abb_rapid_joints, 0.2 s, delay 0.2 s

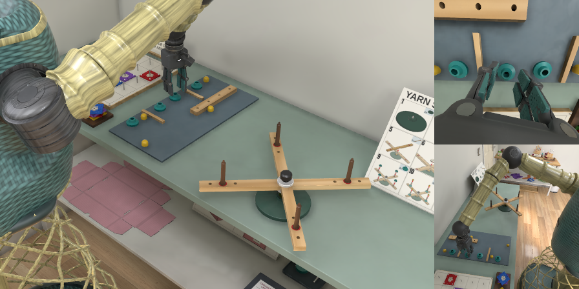R joints 110 -10 46 83 -56 -50 -15, 697 247 60, 0 0 -100, -100 4 0, 41. Torso joints 687. Base. Camera -237 -1224 1109, 49 63 -60, 80 -60 2
MoveAbsJ [110.2,-10.0,46.2,83.3,-56.3,-49.8,-15.2], vmax, fine, tool0;
g_MoveTo 41.0;
Set_torso [687.4];
Set_base [0.0,0.0,0.0];

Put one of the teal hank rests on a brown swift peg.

MoveAbsJ [109.2,-10.7,45.6,82.5,-56.5,-49.2,-15.2], vmax, fine, tool0;
